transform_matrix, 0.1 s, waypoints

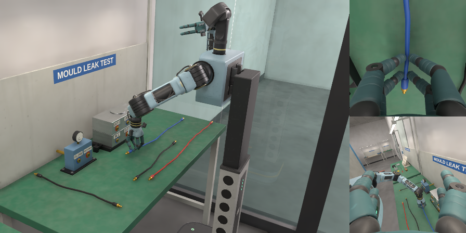R 306 -209 669, 26 96 -7, 93 -27 -23, 112, tips 19 -66 131, 19 66 131, -19 66 131, -19 -66 131. L 423 165 42, 0 0 -100, -99 11 0, 2, tips 19 8 132, 19 -10 132, -19 -14 131, -19 6 132. Base. Camera -483 1637 948, 39 -84 -38, -89 -44 7
right matrix: 0.244 0.933 0.263 0.306 0.003 -0.272 0.962 -0.209 0.970 -0.234 -0.069 0.669; gripper: 0.112; thumb: 0.019 -0.066 0.131; index: 0.019 0.066 0.131; middle: -0.019 0.066 0.131; ring: -0.019 -0.066 0.131
left matrix: -0.114 -0.993 -0.002 0.423 -0.993 0.114 -0.003 0.165 0.003 0.001 -1.000 0.042; gripper: 0.002; thumb: 0.019 0.008 0.132; index: 0.019 -0.010 0.132; middle: -0.019 -0.014 0.131; ring: -0.019 0.006 0.132
base: 0.000 0.000 0.000

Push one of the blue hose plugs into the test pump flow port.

right matrix: 0.243 0.934 0.263 0.306 0.004 -0.272 0.962 -0.209 0.970 -0.233 -0.070 0.669
left matrix: -0.379 -0.925 -0.002 0.427 -0.925 0.379 -0.002 0.218 0.003 0.001 -1.000 0.053; gripper: 0.000; thumb: 0.019 -0.028 0.104; index: 0.019 0.037 0.087; middle: -0.019 0.032 0.092; ring: -0.019 -0.039 0.087
